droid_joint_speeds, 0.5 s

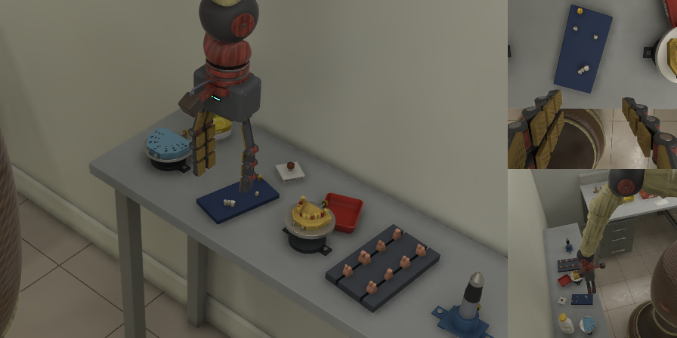R joints 43 31 44 88 -2 16 -24, 400 -347 110, 0 -1 -100, -30 -95 1, 70. Torso joints 271. Camera -582 -682 947, 75 22 -63, 32 -95 5

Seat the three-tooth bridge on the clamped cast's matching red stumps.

[-0.09, 0.11, -0.02, -0.10, 0.01, 0.03, 0.15, 0.47, 0.000]
